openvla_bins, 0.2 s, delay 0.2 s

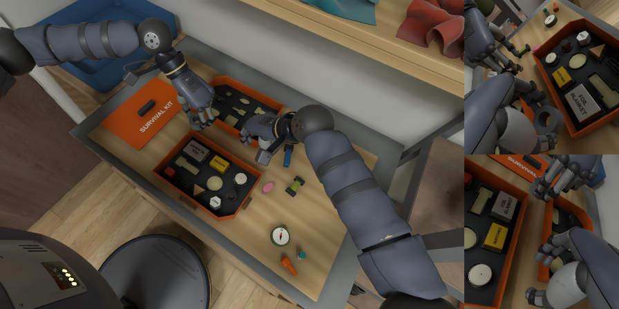R 61 -18 616, -1 49 87, -66 -66 36, 39, tips 15 20 125, 24 73 125, 7 74 125, -10 40 66, -21 39 60. L -98 -98 640, -4 45 89, -81 -54 24, 35, tips 15 -20 124, 24 -70 125, 6 -70 125, -10 -41 58, -22 -41 52. Base. Camera 642, 4 -46 -89

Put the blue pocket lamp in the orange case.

148 126 130 130 113 103 104 128 128 128 128 128 128 128 128 128 128 128 128 128 128 128 140 160 113 127 142 154 54 128 128 128 128 128 128 128 128 128 128 128 128 128 128 128 128 128 128
